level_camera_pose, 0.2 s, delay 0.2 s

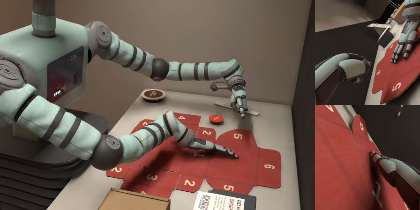R 175 701 977, 26 95 -15, 96 -27 -5, 25, tips 47 87 63, 22 121 80, 4 129 85. L 295 583 1099, 16 86 -49, -2 50 87, 0, tips 30 -68 79, 25 -95 101, 5 -33 60. Base. Camera 1467, 0 44 90, 100 0 0
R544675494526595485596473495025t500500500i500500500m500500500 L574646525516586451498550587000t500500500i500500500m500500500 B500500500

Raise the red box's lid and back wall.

R545675494520597484598479497010t501500500i507483514m506486512 L574648529514588455495546588000t498502501i500502500m500499495
